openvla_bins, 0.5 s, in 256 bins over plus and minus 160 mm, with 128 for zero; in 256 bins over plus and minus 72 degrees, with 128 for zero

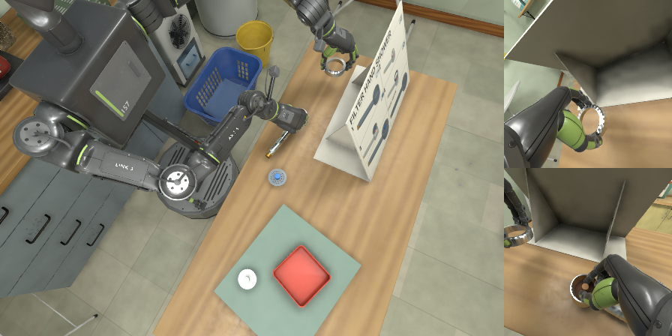R 159 -177 840, 32 -13 94, 87 43 -23, 5, tips 15 32 124, 16 61 126, 6 44 74, -10 40 66, -21 39 59. L 281 -342 818, 9 34 94, -99 0 10, 61, tips 16 -7 124, 24 -83 125, 6 -84 125, -10 -43 56, -22 -41 51. Base. Camera 783, -9 -33 -94

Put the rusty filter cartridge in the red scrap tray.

127 122 112 128 128 128 0 129 134 126 130 121 126 128 128 124 128 128 124 129 129 125 128 128 128 128 128 128 123 128 128 128 128 128 128 128 128 128 128 128 128 128 128 128 128 128 128
